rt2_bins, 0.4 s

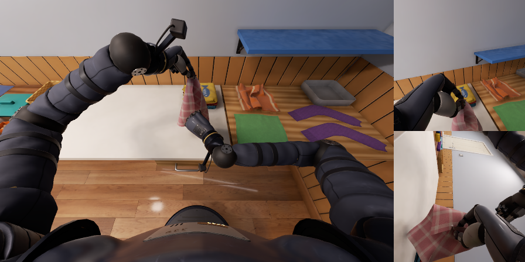R 498 0 966, 90 -8 -42, 27 87 41, 0, tips 15 41 123, 17 53 124, 6 45 63, -10 43 56, -22 42 51. L 544 15 1136, 23 -55 -80, -97 -6 -24, 0, tips 15 -40 123, 17 -53 125, 6 -45 63, -10 -43 56, -22 -42 51. Base. Head 0 53. Camera 124 0 1378, 60 0 -80, 0 -100 0

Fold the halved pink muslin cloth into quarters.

0 124 116 136 130 126 162 255 128 128 128 128 128 128 128 128 128 128 128 128 128 128 128 124 137 126 143 112 96 254 128 128 128 128 128 128 128 128 128 128 128 128 128 128 128 128 128 128 128 128
